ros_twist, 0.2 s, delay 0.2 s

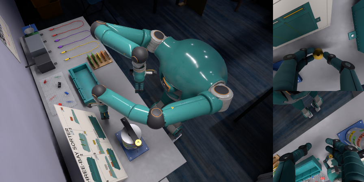R 320 -79 217, 0 -1 -100, 59 81 0, 37, tips 0 -27 146, 12 27 147, -12 27 147. L 524 -127 49, 1 0 -100, -50 -87 -1, 22, tips 0 20 146, 12 -19 146, -12 -18 147. Base. Camera 648 342 1007, -32 -43 -84, -81 59 0

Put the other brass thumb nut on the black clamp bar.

right_twist: {linear: {x: 0.000, y: 0.000, z: 0.000}, angular: {x: 0.00, y: 0.00, z: 0.00}}
right_gripper: {position: 0.037}
right_thumb: {thumb_x: 0.000, thumb_y: 0.000, thumb_z: 0.000}
right_index: {index_x: 0.000, index_y: 0.000, index_z: 0.000}
right_middle: {middle_x: 0.000, middle_y: 0.000, middle_z: 0.000}
left_twist: {linear: {x: 0.000, y: 0.000, z: 0.000}, angular: {x: 0.00, y: 0.00, z: 0.00}}
left_gripper: {position: 0.006}
left_thumb: {thumb_x: 0.000, thumb_y: -0.005, thumb_z: 0.000}
left_index: {index_x: 0.000, index_y: 0.005, index_z: 0.000}
left_middle: {middle_x: 0.000, middle_y: 0.010, middle_z: -0.004}
cmd_vel: {linear: {x: 0.000, y: 0.000}, angular: {z: 0.00}}
